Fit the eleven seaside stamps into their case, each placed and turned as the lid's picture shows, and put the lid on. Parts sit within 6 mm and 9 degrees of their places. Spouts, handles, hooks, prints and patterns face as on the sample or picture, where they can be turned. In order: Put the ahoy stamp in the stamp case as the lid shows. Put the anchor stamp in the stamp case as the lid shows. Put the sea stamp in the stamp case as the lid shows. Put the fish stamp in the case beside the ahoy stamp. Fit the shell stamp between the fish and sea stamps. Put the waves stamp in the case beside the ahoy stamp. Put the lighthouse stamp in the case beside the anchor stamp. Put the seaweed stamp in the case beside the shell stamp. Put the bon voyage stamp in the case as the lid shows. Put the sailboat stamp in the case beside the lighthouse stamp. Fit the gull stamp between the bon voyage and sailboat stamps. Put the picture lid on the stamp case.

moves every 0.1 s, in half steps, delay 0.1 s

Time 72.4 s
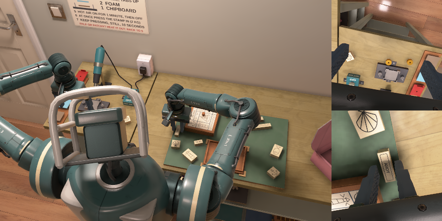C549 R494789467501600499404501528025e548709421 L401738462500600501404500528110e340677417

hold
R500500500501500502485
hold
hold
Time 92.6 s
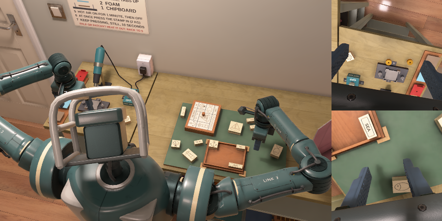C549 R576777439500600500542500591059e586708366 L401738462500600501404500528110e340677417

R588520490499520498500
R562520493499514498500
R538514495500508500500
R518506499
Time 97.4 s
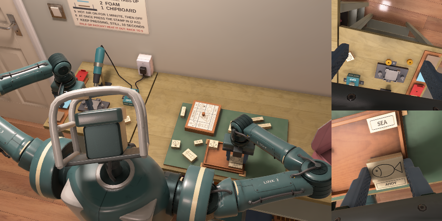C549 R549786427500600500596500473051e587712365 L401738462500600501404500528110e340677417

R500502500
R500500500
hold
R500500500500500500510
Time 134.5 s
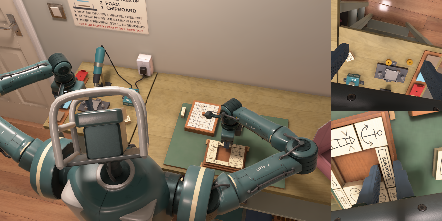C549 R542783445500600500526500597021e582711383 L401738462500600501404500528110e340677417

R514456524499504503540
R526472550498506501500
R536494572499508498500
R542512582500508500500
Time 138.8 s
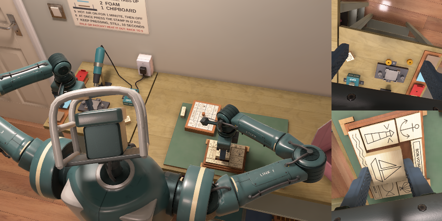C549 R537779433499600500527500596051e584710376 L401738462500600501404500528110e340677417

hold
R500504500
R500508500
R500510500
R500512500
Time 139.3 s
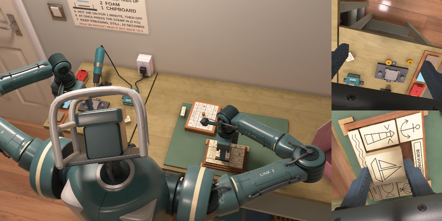C549 R537781433499600500527500596051e584710376 L401738462500600501404500528110e340677417

R500512500
R500512500
R499510498
R499510498
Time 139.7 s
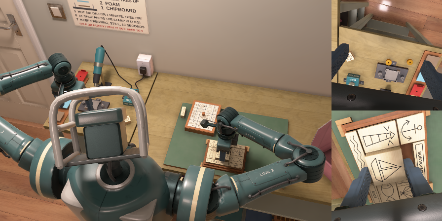C549 R537783433499600500527500596051e584711376 L401738462500600501404500528110e340677417

R499510498
R499508498
hold
hold
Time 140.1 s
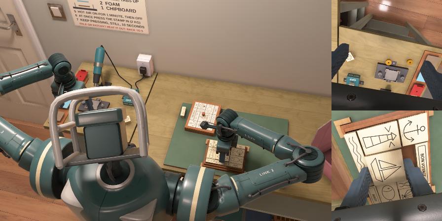C549 R537785433499600500527500596051e584712376 L401738462500600501404500528110e340677417

R500500500500500500510
R500500500500500500505
hold
hold
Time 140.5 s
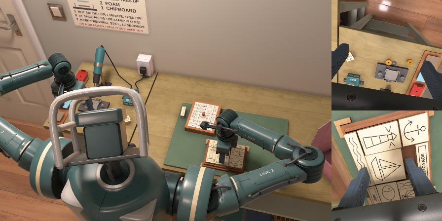C549 R537785433499600500527500596056e584712376 L401738462500600501404500528110e340677417

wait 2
R500486500
R499472503
R493462513
R483464528500498500505
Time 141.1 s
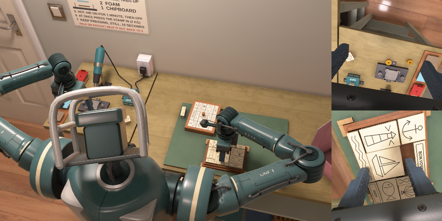C549 R536780434499600500527500596056e584710377 L401738462500600501404500528110e340677417

R467476555e475480562
R451490580499498498500e458482592
R440498598
R435502605500496500500
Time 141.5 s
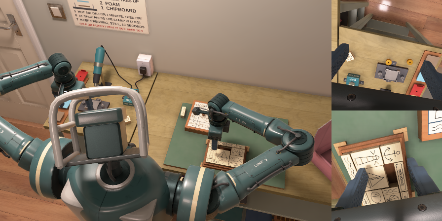C549 R527777449500600499526501597061e576707394 L401738462500600501404500528110e340677417

R434500608
R435500610503496501500
R434502611
R434506608502496499500
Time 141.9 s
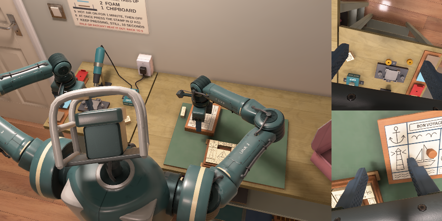C549 R513777471500600499523501597061e559709413 L401738462500600501404500528110e340677417

R439514603
R444520593
R460520568503498501500
R476514543
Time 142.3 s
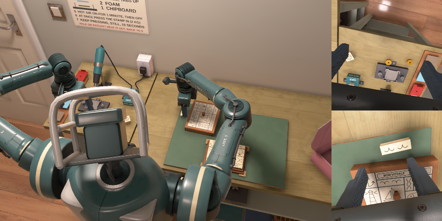C549 R501781490500600499521501598061e539714426 L401738462500600501404500528110e340677417

R491508521
hold
hold
R503500501500500500500
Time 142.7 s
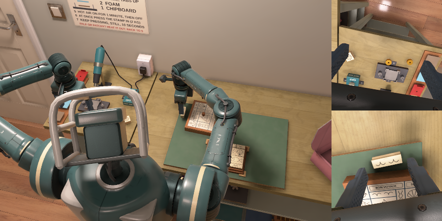C549 R500782493500600500521500598061e536715427 L401738462500600501404500528110e340677417

hold
R500500500
R500502500
R500514500
R500526500
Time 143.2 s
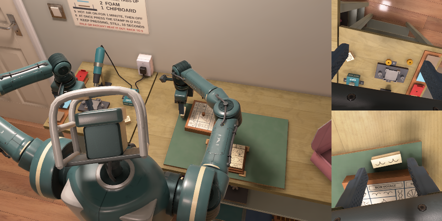C549 R500783493500600500521500598061e535716427 L401738462500600501404500528110e340677417

R500532500
R500530500
R500520500
R502510499
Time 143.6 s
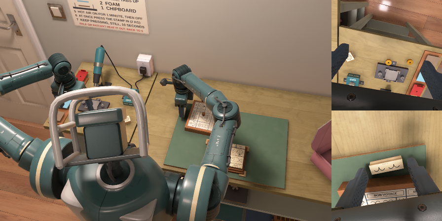C549 R500788493500600500521500598061e535719427 L401738462500600501404500528110e340677417

hold
hold
hold
R500500500500500500485
hold
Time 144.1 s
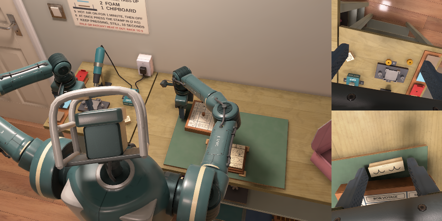C549 R500789493500600500521500598061e535719427 L401738462500600501404500528110e340677417

hold
hold
hold
hold
R500484500
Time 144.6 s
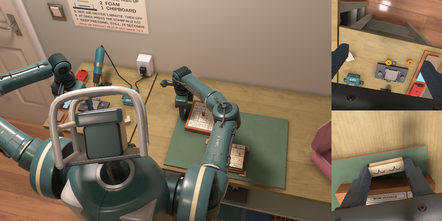C549 R500789493500600500521500598051e535719427 L401738462500600501404500528110e340677417

R502466499500498500500
R508450489500490500500
R517446477500480500500
R535460453500460500500
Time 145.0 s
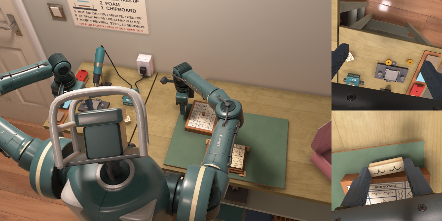C549 R502780490500600500514500599051e539714426 L401738462500600501404500528110e340677417

R551482432498442501500e584474458
R565496415498430501500
R568500409497424499500
R571502405499422498500
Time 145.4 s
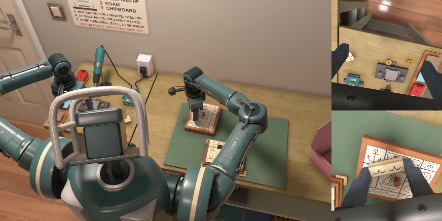C549 R514777474500600501467499594051e559710414 L401738462500600501404500528110e340677417

R572502407497422499500
R572502407498420501500
R570504408498420501500
R566508413499426498500
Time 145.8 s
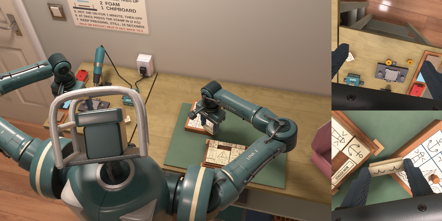C549 R529778455499600501421499561051e575710396 L401738462500600501404500528110e340677417

R559510421499434498500
R545510441497452499500e531502437
R528508464498470501500e517500461
R513504486500486500500e506496483
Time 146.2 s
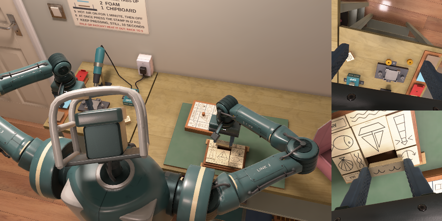C549 R539780442500600500404500527051e582711382 L401738462500600501404500528110e340677417

R504502495e502500495
hold
hold
R500502500
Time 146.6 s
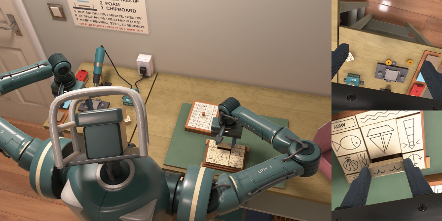C549 R539779441500600500404500527051e583710381 L401738462500600501404500528110e340677417

R500504500
R500508500
R500512500
R500512500
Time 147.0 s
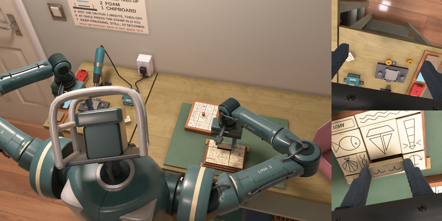C549 R539781441500600500404500527051e583711381 L401738462500600501404500528110e340677417

R500512500
R500512500
R500512500
R500512500
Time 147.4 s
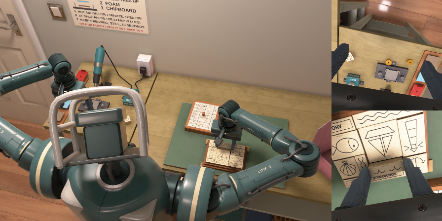C549 R539784441500600500404500527051e583712381 L401738462500600501404500528110e340677417

R500510500
R500506500
hold
hold
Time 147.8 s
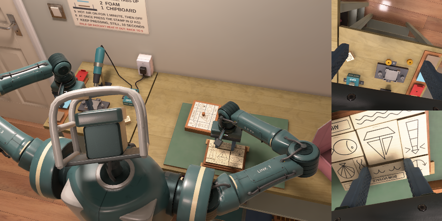C549 R539785441500600500404500527051e582713382 L401738462500600501404500528110e340677417

R500500500500498500510
R500500500500498500505
hold
hold
hold
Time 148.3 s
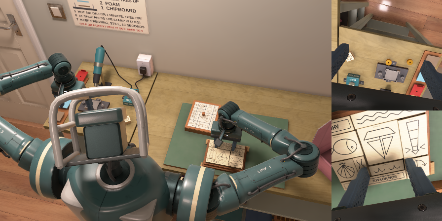C549 R539785441500600500403500526056e582713382 L401738462500600501404500528110e340677417

hold
R500484500
R499470503498500501500
R493460513
R486460533500500500472
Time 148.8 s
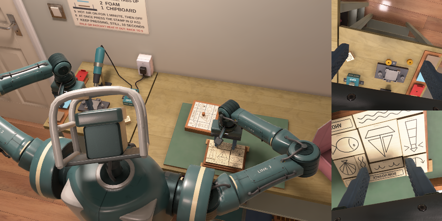C549 R539781442499600500404500526056e582711382 L401738462500600501404500528110e340677417

R473472563
R464490591
R454500611e438498601
R450504620e423498605
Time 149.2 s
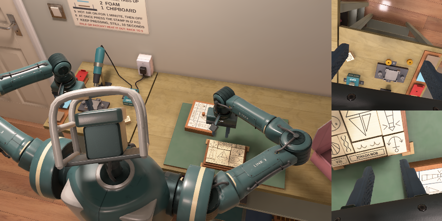C549 R532776460500600499404500526028e574710398 L401738462500600501404500528110e340677417

R451508617
R457512604
R470512577
R480508550
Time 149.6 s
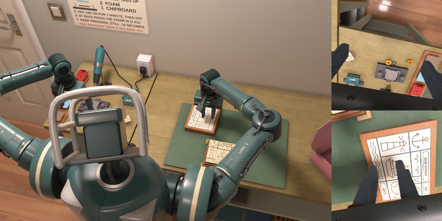C549 R523778481499600499403500526028e558712415 L401738462500600501404500528110e340677417

R490504524
R498502508
hold
hold
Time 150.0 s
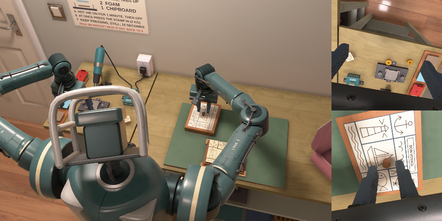C549 R522779484499600500404500526028e555712417 L401738462500600501404500528110e340677417

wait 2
R500514500
R500528500
R502534499
R502526499
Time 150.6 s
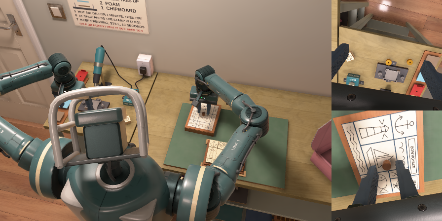C549 R522783484500600500404500526028e555715417 L401738462500600501404500528110e340677417

R500516500
hold
hold
R500500500500500500479
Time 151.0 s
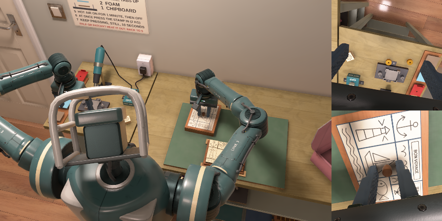C549 R522786484500600500404500526028e555716417 L401738462500600501404500528110e340677417

hold
hold
hold
hold
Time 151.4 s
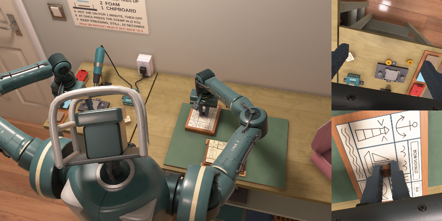C549 R522786484500600500404500526013e555716417 L401738462500600501404500528110e340677417

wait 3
R500484500
R501466497
R504448486500510500500
R509442472500526500500
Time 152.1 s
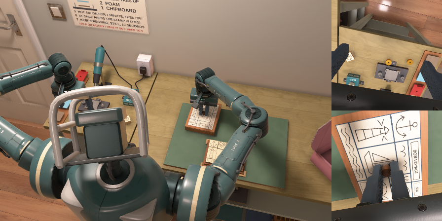C549 R522781483500600500404500527013e556713416 L401738462500600501404500528110e340677417

R522460444499550498500
R530482419500572500500
R537496402500588500500e571482426
R539498393498596501500e569486418
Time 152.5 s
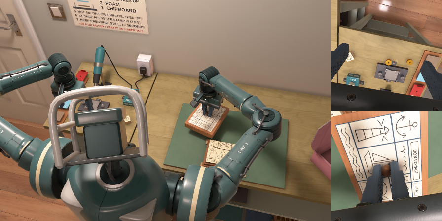C549 R527774470500600500422500563013e568708405 L401738462500600501404500528110e340677417

R539500389498598501500e563490412
R540502388498598501500
R538506396500592500500
R535510407500582500500
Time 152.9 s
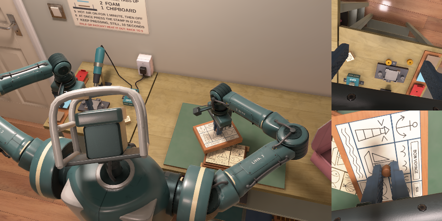C549 R536774445500600500489500599013e581707385 L401738462500600501404500528110e340677417

R525510431498562501500
R515508457498540501500
R507504480497520499500
hold
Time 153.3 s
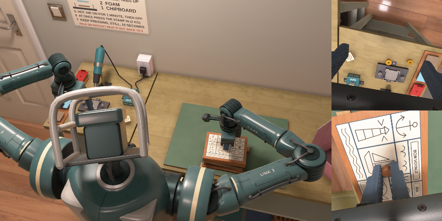C549 R540776435500600500521500598013e584709375 L401738462500600501404500528110e340677417

hold
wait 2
R498500501
R498504501
R500508500
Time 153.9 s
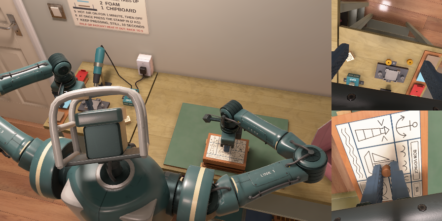C549 R540776435500600499522501598013e584709375 L401738462500600501404500528110e340677417

R500510500
R500512500
R500512500
R500510500
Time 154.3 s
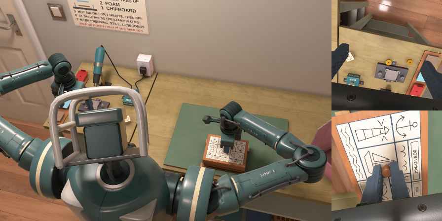C549 R540779434500600499522501598013e584710376 L401738462500600501404500528110e340677417

R500510500
R500512500
R500512500
R500510500
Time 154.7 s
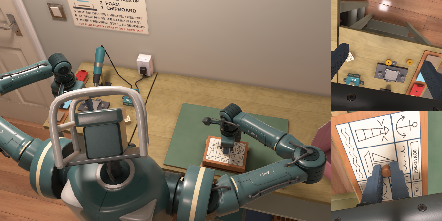C549 R540781434500600499522501598013e584711376 L401738462500600501404500528110e340677417

R500510500
R500510500
hold
hold
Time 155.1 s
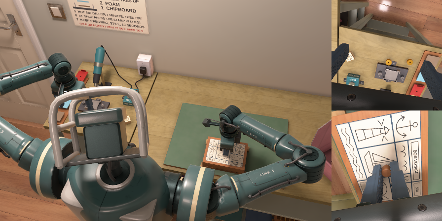C549 R540783435500600499522501598013e584711376 L401738462500600501404500528110e340677417

R501502497500500500511
R501500497
R500498500
hold
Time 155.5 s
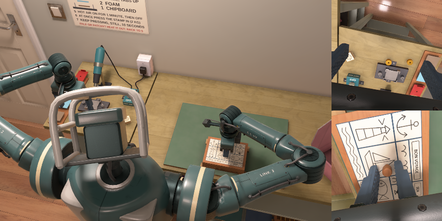C549 R540783434500600499522501598024e584711376 L401738462500600501404500528110e340677417

hold
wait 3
R500484500
R503464498e501482493
R518438495e505476476
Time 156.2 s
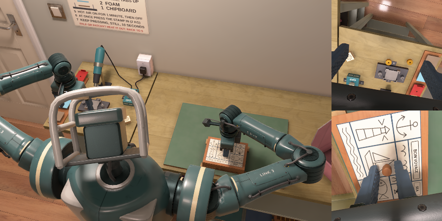C549 R540780434500600499522501598024e584710375 L401738462500600501404500528110e340677417

R535422489500500500536e508478461
R563416481e513486438
R583420476e513494429
R575442479500500500500e507496443
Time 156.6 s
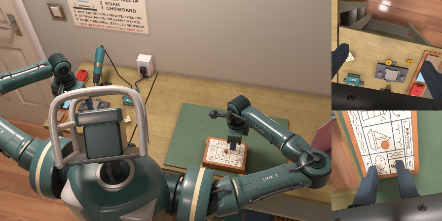C549 R552762431500600500522500598041e587706364 L401738462500600501404500528110e340677417

R551466485e505502463
R526486493e502502483
hold
hold
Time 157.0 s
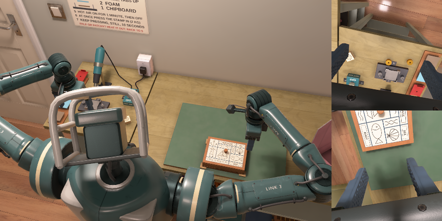C549 R559758429500600500522500598060e587707359 L401738462500600501404500528110e340677417

hold
hold
hold
hold
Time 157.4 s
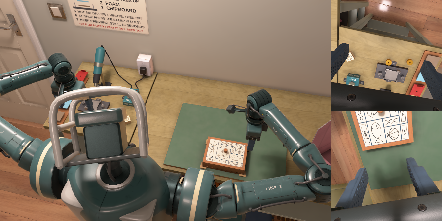C549 R559758429500600500522500598060e587707359 L401738462500600501404500528110e340677417

hold
hold
hold
hold
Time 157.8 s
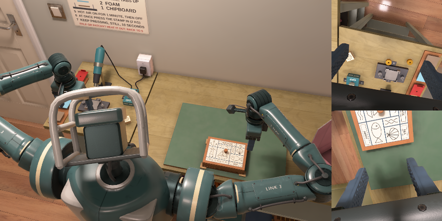C549 R559758429500600500522500598060e587707359 L401738462500600501404500528110e340677417

done
